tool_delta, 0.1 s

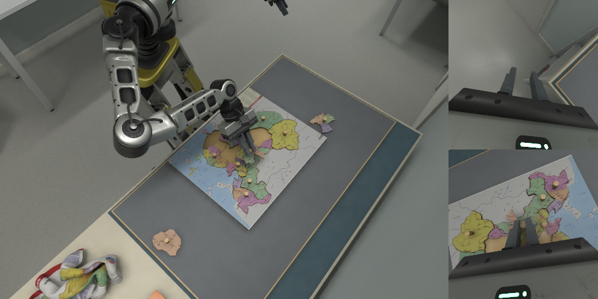R 73 840 487, 39 80 -46, -76 -1 -65, 12. L 235 793 1107, 57 82 -3, -6 0 -100, 30. Base. Camera 917, -1 86 50, 100 1 0

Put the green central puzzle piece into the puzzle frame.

R468520480498499504488 L500500500
